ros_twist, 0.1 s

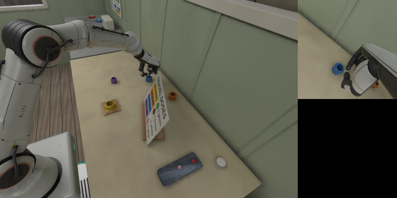R 712 379 66, -2 -1 -100, 100 7 -2, 1, tips 24 50 154, 26 80 157, 9 64 89, -14 61 80, -31 59 73. Base. Camera 368 -295 625, 32 61 -72, 90 -44 4

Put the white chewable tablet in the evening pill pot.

twist: {linear: {x: 0.041, y: 0.022, z: -0.009}, angular: {x: 0.01, y: 0.00, z: 0.03}}
gripper: {position: 0.000}
thumb: {thumb_x: 0.000, thumb_y: 0.000, thumb_z: 0.000}
index: {index_x: 0.000, index_y: 0.000, index_z: 0.000}
middle: {middle_x: 0.000, middle_y: 0.000, middle_z: 0.000}
ring: {ring_x: 0.000, ring_y: 0.000, ring_z: 0.000}
little: {little_x: 0.000, little_y: 0.000, little_z: 0.000}
cmd_vel: {linear: {x: 0.000, y: 0.000}, angular: {z: 0.00}}
